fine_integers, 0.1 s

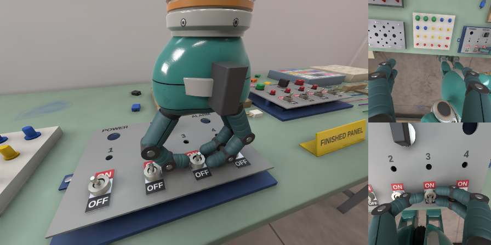R 304 -80 38, 1 0 -100, -1 -100 0, 19, tips 0 -19 129, 12 18 131, -12 18 130. L 306 315 391, 0 0 -100, 0 -100 0, 126, tips 0 75 145, 12 -74 147, -12 -74 147. Base. Head -18 33. Camera 193 -27 184, 80 -26 -55, -30 -95 0
30422,-8044,3796,31414,-216,123,1930,0,-1883,12933,1151,1761,13112,-1151,1753,13040,30613,31496,39085,-31401,17,-58,12610,0,7514,14544,1152,-7407,14654,-1151,-7407,14654,0,0,0,-3093,5767

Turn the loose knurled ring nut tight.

30423,-8057,3764,31412,-134,120,1905,0,-1876,12941,1151,1734,13104,-1151,1764,13032,30611,31494,39097,-31402,17,-59,12610,0,7514,14544,1152,-7407,14654,-1151,-7407,14654,0,1,0,-3093,5745
